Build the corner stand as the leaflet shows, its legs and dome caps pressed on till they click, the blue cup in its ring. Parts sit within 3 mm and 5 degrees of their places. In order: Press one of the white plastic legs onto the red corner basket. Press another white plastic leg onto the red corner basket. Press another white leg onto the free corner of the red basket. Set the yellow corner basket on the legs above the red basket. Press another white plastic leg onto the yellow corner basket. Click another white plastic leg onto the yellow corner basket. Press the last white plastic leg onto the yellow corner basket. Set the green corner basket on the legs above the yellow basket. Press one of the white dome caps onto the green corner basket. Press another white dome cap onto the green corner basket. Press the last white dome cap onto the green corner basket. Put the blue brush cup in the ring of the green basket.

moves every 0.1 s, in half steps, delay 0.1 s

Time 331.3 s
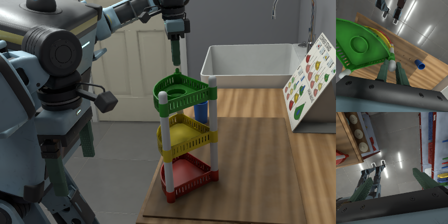C524 R452589390500600500482500402110e393560347 L500583525500600500492500600021e491545599

L499516497
L500518500
L500520500
L500520500
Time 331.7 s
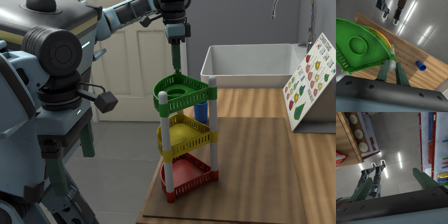C524 R452589390500600500482500402110e393560347 L500587524500600500492500600021e492547599

L500520500
L500518500
L500520500
L500524500501500503500
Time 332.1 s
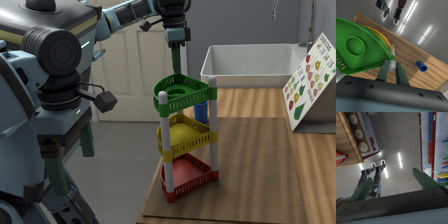C524 R452589390500600500482500402110e393560347 L500589524501600500492500600021e492548600

L500524500
hold
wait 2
L500512500
L500502500501500503522
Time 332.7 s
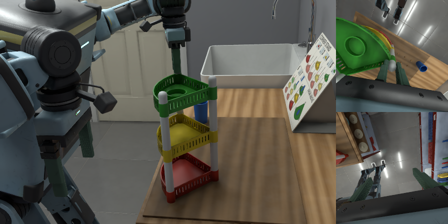C524 R452589390500600500482500402110e393560347 L500589524500600500492500600021e492548600

L500500500
hold
hold
hold
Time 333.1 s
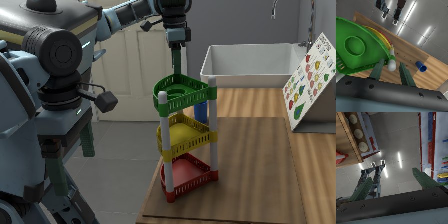C524 R452589390500600500482500402110e393560347 L500589524499600500492500600042e492549600

hold
hold
L502472501
L505446510
